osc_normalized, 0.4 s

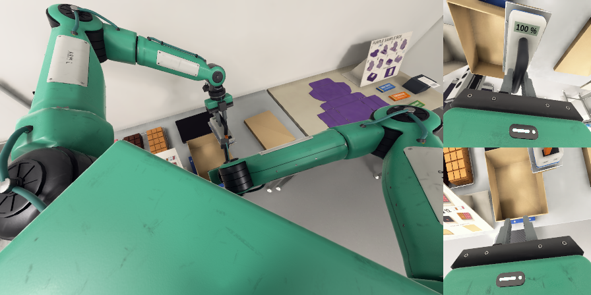R 317 134 211, 31 36 -88, 75 -66 -1, 26. L 530 232 220, -21 -27 -94, 79 -62 0, 18. Base. Camera 118 33 744, 47 23 -85, 44 -90 0

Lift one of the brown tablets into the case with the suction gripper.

[0.000, 0.000, 0.000, 0.000, 0.000, 0.000, 0.53, -0.607, -0.037, 0.003, -0.001, -0.008, -0.072, 1.00, 0.000, 0.000, 0.000]
